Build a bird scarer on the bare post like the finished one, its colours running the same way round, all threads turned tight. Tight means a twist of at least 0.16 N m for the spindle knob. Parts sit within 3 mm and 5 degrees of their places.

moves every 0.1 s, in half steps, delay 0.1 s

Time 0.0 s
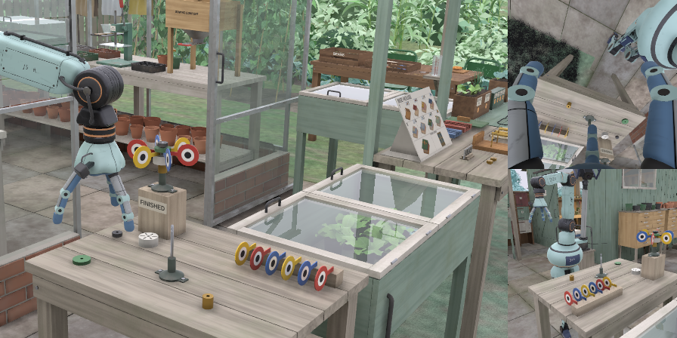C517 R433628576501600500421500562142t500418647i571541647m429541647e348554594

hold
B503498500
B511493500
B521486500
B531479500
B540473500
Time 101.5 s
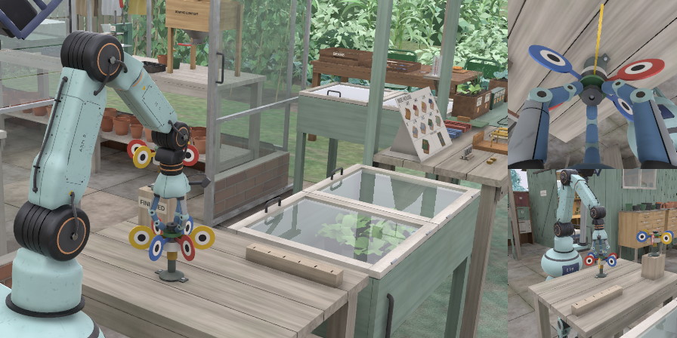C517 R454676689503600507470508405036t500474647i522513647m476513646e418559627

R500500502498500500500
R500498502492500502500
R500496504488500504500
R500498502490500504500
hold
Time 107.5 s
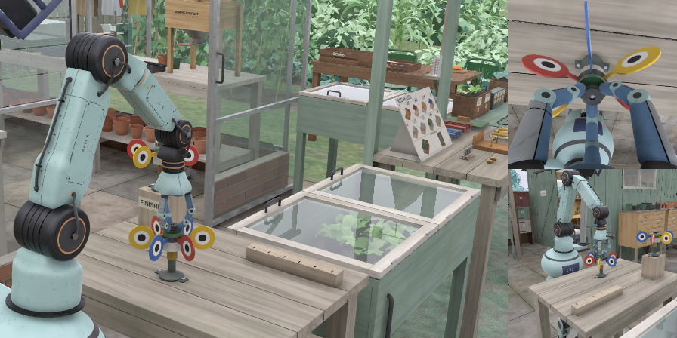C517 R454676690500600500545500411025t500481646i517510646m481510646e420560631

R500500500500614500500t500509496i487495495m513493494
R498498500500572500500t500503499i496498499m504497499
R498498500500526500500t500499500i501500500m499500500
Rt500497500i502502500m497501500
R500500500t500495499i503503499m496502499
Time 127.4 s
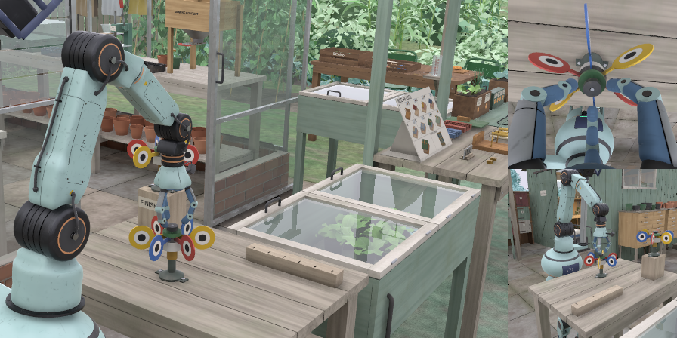C517 R454671689500600500554500416048t500468647i527516646m472516647e418559627

R490418482
R487420480
R490440482
R492460486
R496480494
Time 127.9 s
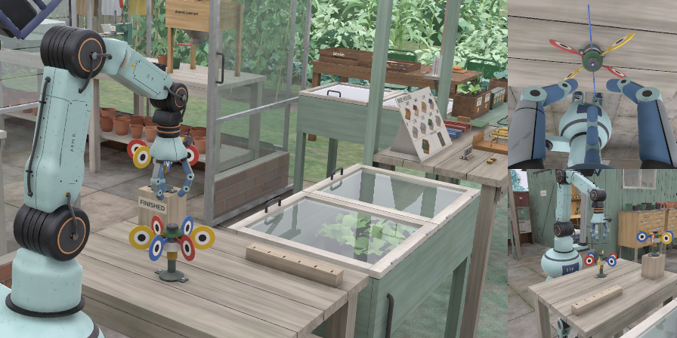C517 R451651685501600500554500416048t500468647i527516646m472516647e411555616

hold
R500500500
hold
hold
hold
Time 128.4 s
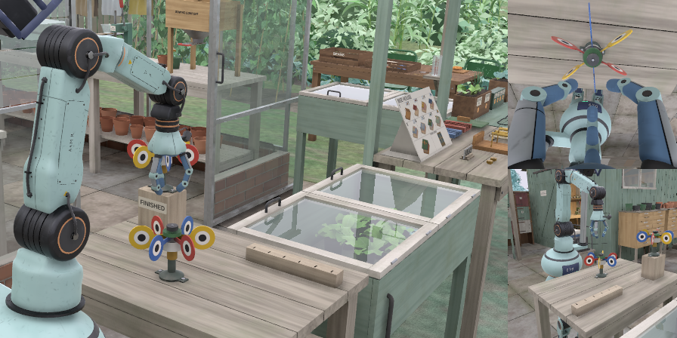C517 R451648684500600500554500416048t500468647i527516646m472516647e410555614

hold
hold
hold
hold
hold
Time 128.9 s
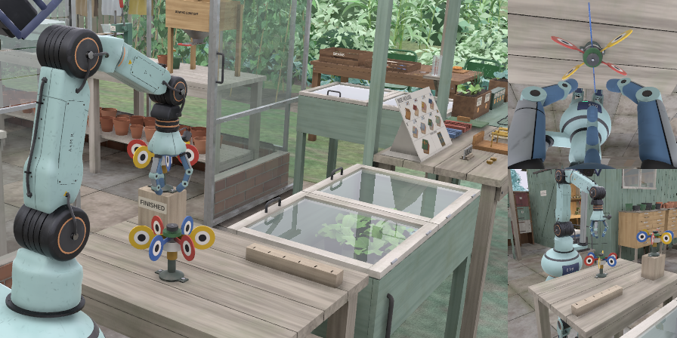C517 R451648684500600500554500416048t500468647i527516646m472516647e410555614

done
